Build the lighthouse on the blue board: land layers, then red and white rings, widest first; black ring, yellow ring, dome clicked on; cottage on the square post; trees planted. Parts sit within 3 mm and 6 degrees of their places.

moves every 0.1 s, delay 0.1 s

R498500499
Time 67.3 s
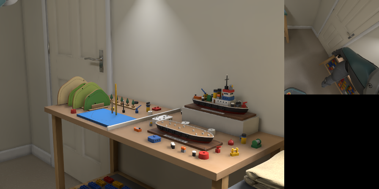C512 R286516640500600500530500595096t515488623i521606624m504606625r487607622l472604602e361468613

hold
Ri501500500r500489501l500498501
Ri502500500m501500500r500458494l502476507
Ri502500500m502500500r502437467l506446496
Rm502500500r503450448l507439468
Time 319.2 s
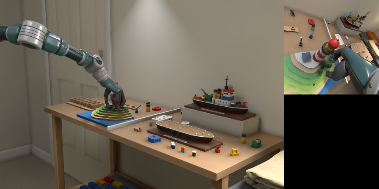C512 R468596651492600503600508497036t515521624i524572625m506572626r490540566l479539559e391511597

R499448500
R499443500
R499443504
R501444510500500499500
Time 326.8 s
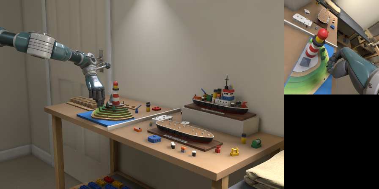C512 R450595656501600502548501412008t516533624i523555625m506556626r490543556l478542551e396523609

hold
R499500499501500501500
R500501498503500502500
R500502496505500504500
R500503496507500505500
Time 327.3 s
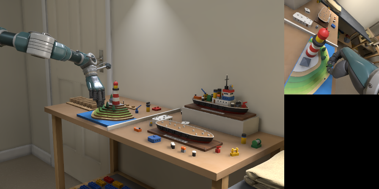C512 R450596656499600505548505412008t516533624i523555625m506556626r490543556l478542551e396523608

R500503497506501504500
R500502499
R499502500
R498503500
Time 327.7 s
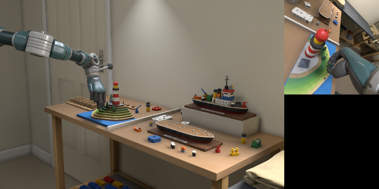C512 R450597655494599511547512412008t516533624i523555625m506556626r490543556l478542551e396521607

R498503499
R499503499
R499503500t499509497m500494497
hold
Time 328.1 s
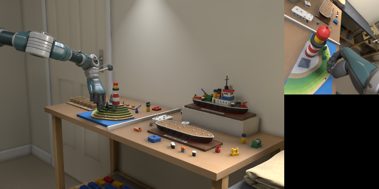C512 R450599655494599511547512412008t516533624i523555625m506556626r490543556l478542551e396522607

hold
hold
Rt499505499i500499500m500497499
Rt501500500i500501500m500499500
Rt500499500m500501500
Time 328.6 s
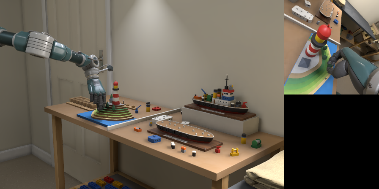C512 R450600655494599511547512412008t515533624i524555625m506556626r490543556l478542551e396522607

Rt500499500i500502500m500502500
Rt500498500i500502500m500503500
Rt500497500i500503500m500503500
Rt500492500i500511500m500511499r500498503l500499503
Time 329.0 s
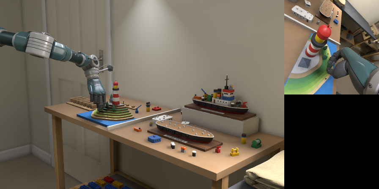C512 R450600655494599511547512412012t516531624i524558625m507559626r490543556l478542551e396522607

Rt499490500i500513500m500513499r500497504
Rt499493500m500510500r500498507l501498506
Rt500498500i500505500l501499504
Rr500499503l500500503
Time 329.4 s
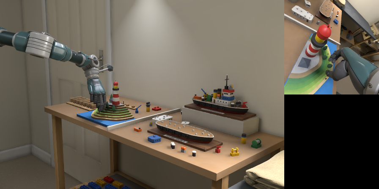C512 R450599655494599511547512412034t515522624i524570625m507571625r490540560l478540554e396522607

Rr500500502l500500502
R498498500r500500502
hold
Rr500500502l501500501
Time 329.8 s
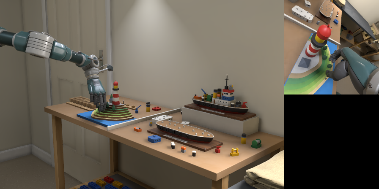C512 R450599655494599511547512412035t515522624i524572625m507572626r490540564l478540558e396522607

R499498499
R499494499
R499487500500499500500
R498475502500498500500
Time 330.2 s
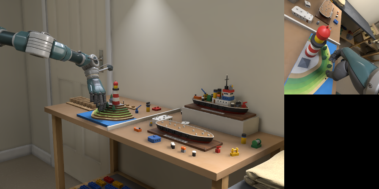C512 R450599655494599511547512412035t515522624i524572625m507572626r490540566l479540559e396522607

R498460505500496500500
R494459517500492499500
R489473536500486498500
R486490551499482498500
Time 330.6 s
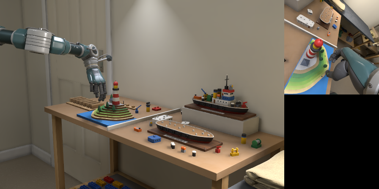C512 R449585658494599511552512416035t515522624i524572625m507572626r490540566l479540559e395518605

R487499557499480498500
R491503556500480498500
R498503554500480497500
R506503554500480497500e506516535
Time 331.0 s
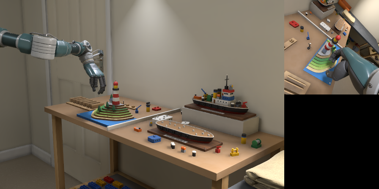C512 R444583680495600508573509433035t515522624i524572625m507572626r490540566l479540559e398526615

R514503554499479497500e506513540
R520502553499479497500
R523502552500480497500
R524502551500480497500
